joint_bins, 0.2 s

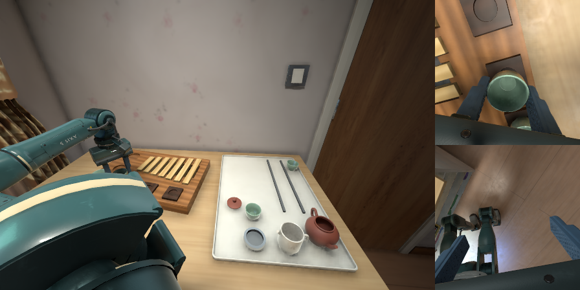R joints -4 121 30 109 -52 100 -148, 336 -344 1115, 0 0 -100, 0 -100 0, 110. L joints 98 128 -90 97 -94 97 -114, 126 656 894, 0 0 -100, -99 -11 0, 49. Torso joints 315. Base. Head 50 29. Camera 88 69 1270, 57 67 -48, 76 -65 0

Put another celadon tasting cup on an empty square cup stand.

128 128 128 128 128 128 128 255 128 129 123 128 127 124 128 91 128 128 128 128 128 128
